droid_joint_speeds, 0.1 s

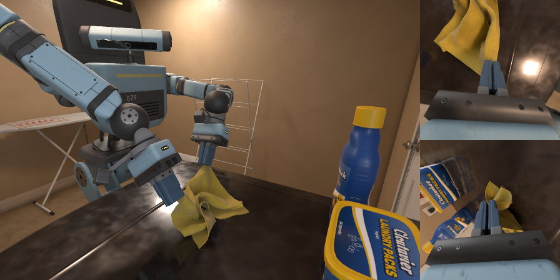R joints -46 134 20 99 -100 24 -33, 693 -456 1130, 62 0 -78, -78 0 -62, 2. L joints 85 -11 -85 56 -91 63 -26, 647 -263 1129, 10 -50 -86, -99 0 -11, 2. Torso joints 379. Camera 956 -762 1369, -49 82 -29, 86 52 2

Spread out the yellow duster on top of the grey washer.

[0.09, 0.04, 0.35, -0.30, 0.96, 0.60, -0.92, 1.00, 0.26, 0.13, 0.08, 0.04, -0.05, 0.05, -0.10, 1.00, 0.006]
